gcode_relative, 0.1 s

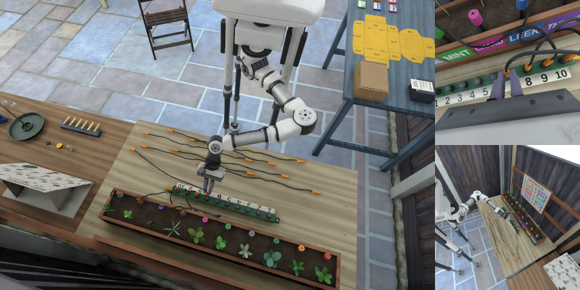R 799 -61 98, 62 -1 -78, -4 -100 -2, 12. Base. Camera 1146 114 1151, -48 -16 -86, -29 96 -2

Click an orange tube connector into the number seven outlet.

G91 G1 X0.6 Y-0.8 Z-0.8 A0.1 B-0.6 C0.1 S0.1
